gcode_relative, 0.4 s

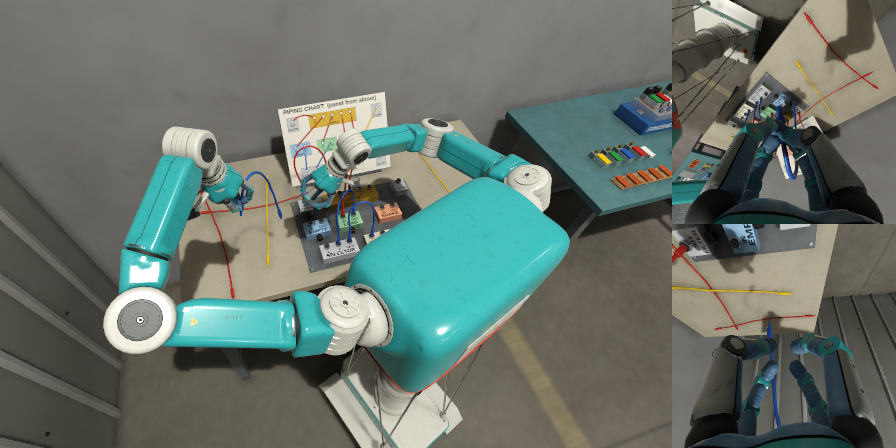R 432 86 287, 26 49 -83, -38 84 38, 24, tips 0 -20 121, 19 0 120, 0 18 121, -18 0 121. L 399 294 444, 12 -27 -95, 38 90 -21, 0, tips 0 0 121, 7 0 123, 0 -14 121, -11 0 120. Base. Camera -177 445 1075, 49 -37 -79, -59 -81 1

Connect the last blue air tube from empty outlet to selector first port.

T1 G91 G1 X42.2 Y31.1 Z-52.6 A-1.7 B-3.3 C-2.5 S33.9
T1 M100 (thumb) 0.0 -5.0 2.2
T1 M100 (index) 7.4 0.0 3.8
T1 M100 (middle) 0.0 7.8 3.3
T1 M100 (ring) -8.5 0.0 3.9
T2 G91 G1 X0.0 Y0.0 Z0.0 A0.0 B0.0 C0.0 S0.0
